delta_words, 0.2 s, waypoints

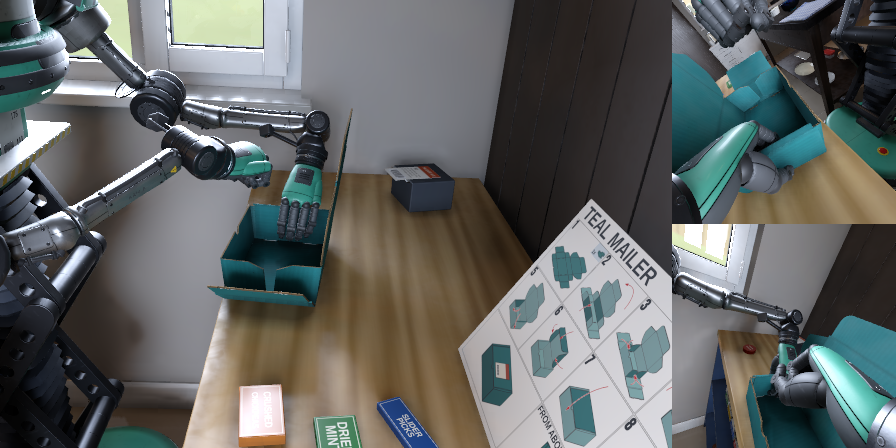R -145 423 1025, -1 87 49, 63 -38 68, 0, tips 35 66 102, 21 42 64, 5 40 64, -10 38 59, -22 37 56. L -73 553 1122, -17 99 2, 8 0 100, 5, tips 16 -39 123, 21 -60 124, 4 -60 125, -12 -60 121, -28 -63 109. Base. Camera 1419, 2 43 90, 100 -5 0

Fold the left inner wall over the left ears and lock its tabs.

R left 5 down 23 away 53 tipaway 4 cw 3 tipright 1t499500499i500500500m500499500r500500500l500500498 L down 1 tipaway 0 close 5t501491497i500502499m501505498r500502499l500500500 B500500500
